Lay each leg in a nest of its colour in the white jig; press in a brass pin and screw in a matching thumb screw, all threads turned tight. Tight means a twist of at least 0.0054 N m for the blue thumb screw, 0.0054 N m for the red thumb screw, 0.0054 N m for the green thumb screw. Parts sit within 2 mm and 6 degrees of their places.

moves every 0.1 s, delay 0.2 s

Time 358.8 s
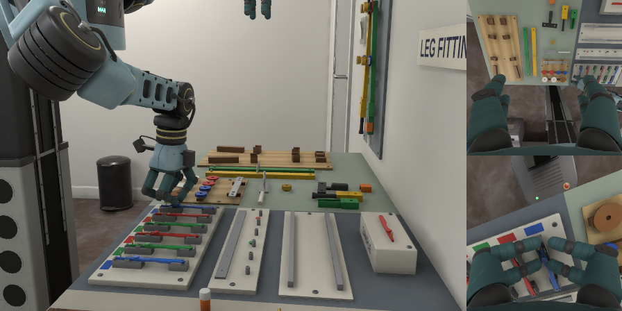C513 R464578464492600502514499599008t519488609i519512609m481512609r481488609e444500394 L513479520500600500488500401112t519566631i519434631m481434631r481566631e483438588

R504501489500426501500
R505502490500429501500t500505500i500495500m500495500r500505500
R504502494500450500500
R502501497500473500500t500505500r500505500
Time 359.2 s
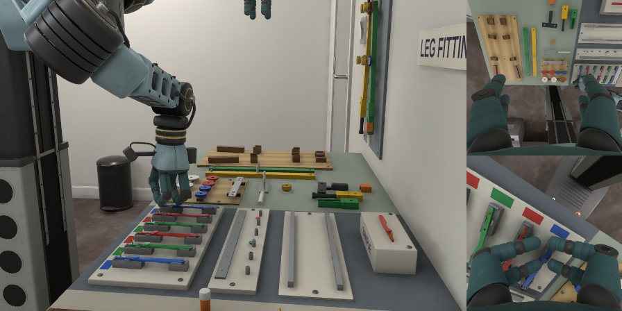C513 R465578460493600495441500581007t519488609i519512609m481512609r481488609e450495395 L513479520500600500488500401112t519566631i519434631m481434631r481566631e483438589

Rt500504500i500495500m500495500r500505500
Rt500500499i500499499m500499499r500501499
R499500500t500500499i500498498m500498498r500502498
R499500500499504500500i500499498
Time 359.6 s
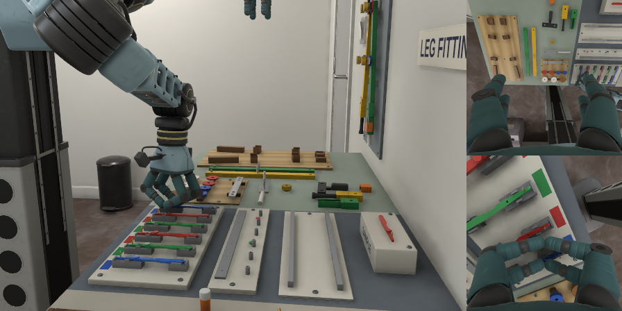C513 R466578459495600493418499557000t519494609i519507609m481508610r481492610e451493395 L512479520500600500488500401112t519566631i519434631m481434631r481566631e483438589

R496500503499525500500t500502499i500498499m500497498r500503498
R494500506500548500500
R493500509500565500500e488512499
R494500511500572500500i500498499
